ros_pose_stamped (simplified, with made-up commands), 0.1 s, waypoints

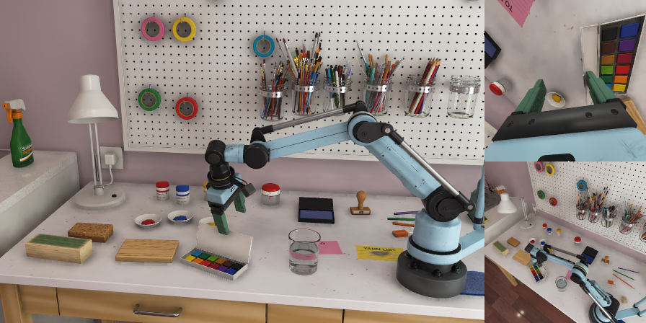R 407 298 898, 12 -31 -94, -34 88 -34, 79. Camera -556 1013 1455, 75 -58 -31, -61 -79 0
pose: {position: {x: 0.4070, y: 0.2977, z: 0.8982}, orientation: {x: -0.179, y: 0.969, z: -0.168, w: 0.032}}
gripper: {position: 0.0793}

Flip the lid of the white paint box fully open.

pose: {position: {x: 0.4146, y: 0.2789, z: 0.8819}, orientation: {x: -0.179, y: 0.969, z: -0.165, w: 0.030}}
